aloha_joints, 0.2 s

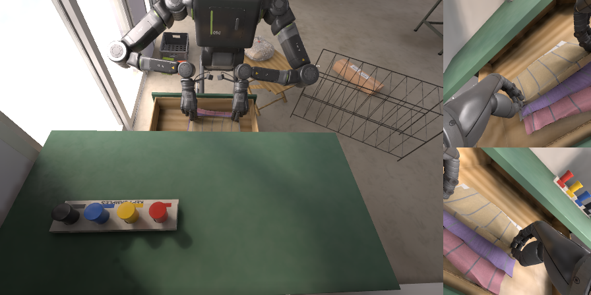R joints 53 52 -81 134 17 -80 80, 377 -151 737, 1 2 -100, 100 6 1, 0, tips 16 42 122, 23 54 125, 6 55 124, -10 43 56, -22 41 51. L joints 56 32 -84 127 15 -93 84, 378 52 738, 1 -1 -100, -100 8 -1, 0, tips 15 -42 123, 24 -54 126, 6 -54 124, -10 -43 56, -22 -42 51. Torso joints 219. Base. Camera 1084 -81 1529, -55 7 -83, 3 100 6
[0.973, 0.561, -1.469, 2.222, 0.264, -1.620, 1.458, 0.00, 0.015, -0.042, 0.123, 0.024, -0.054, 0.126, 0.006, -0.054, 0.124, -0.010, -0.043, 0.056, -0.022, -0.042, 0.051, 0.926, 0.911, -1.414, 2.336, 0.292, -1.403, 1.400, 0.00, 0.016, 0.042, 0.122, 0.023, 0.054, 0.125, 0.006, 0.055, 0.124, -0.010, 0.043, 0.056, -0.022, 0.041, 0.051, 0.219, 0.000, 0.000, 0.000]

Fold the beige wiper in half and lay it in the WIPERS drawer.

[0.961, 0.562, -1.477, 2.231, 0.250, -1.626, 1.464, 0.00, 0.016, -0.052, 0.119, 0.022, -0.047, 0.122, 0.006, -0.050, 0.122, -0.010, -0.043, 0.056, -0.021, -0.042, 0.051, 0.912, 0.912, -1.421, 2.344, 0.273, -1.407, 1.408, 0.00, 0.017, 0.049, 0.120, 0.022, 0.049, 0.123, 0.006, 0.051, 0.122, -0.010, 0.043, 0.056, -0.021, 0.042, 0.052, 0.219, 0.000, 0.000, 0.000]
